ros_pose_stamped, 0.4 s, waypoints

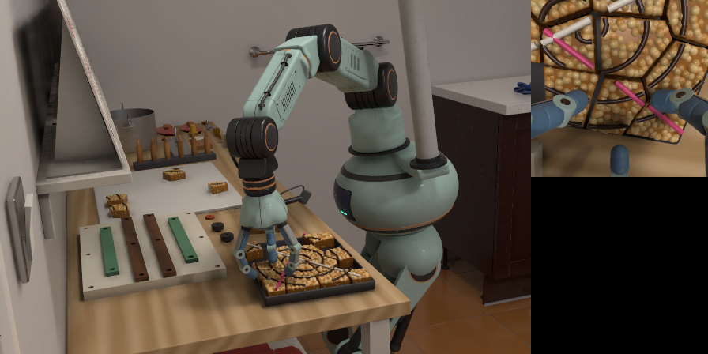R 366 541 898, -8 0 -100, 27 96 -2, 61, tips 0 -39 146, 33 19 147, -33 19 147. Base. Camera 566 1704 1418, -16 -95 -28, -98 19 -6
pose: {position: {x: 0.3656, y: 0.5409, z: 0.8983}, orientation: {x: -0.134, y: -0.990, z: 0.006, w: 0.039}}
gripper: {position: 0.0612}
thumb: {thumb_x: 0.0000, thumb_y: -0.0386, thumb_z: 0.1464}
index: {index_x: 0.0335, index_y: 0.0194, index_z: 0.1465}
middle: {middle_x: -0.0332, middle_y: 0.0194, middle_z: 0.1466}
base: {forward: 0.0000, left: 0.0000, turn_left: 0.000}

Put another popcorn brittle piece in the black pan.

pose: {position: {x: 0.3823, y: 0.5142, z: 0.9206}, orientation: {x: -0.159, y: -0.987, z: 0.007, w: 0.026}}
gripper: {position: 0.0620}
thumb: {thumb_x: 0.0000, thumb_y: -0.0383, thumb_z: 0.1464}
index: {index_x: 0.0339, index_y: 0.0194, index_z: 0.1465}
middle: {middle_x: -0.0340, middle_y: 0.0193, middle_z: 0.1466}
base: {forward: -0.0001, left: -0.0001, turn_left: 0.000}
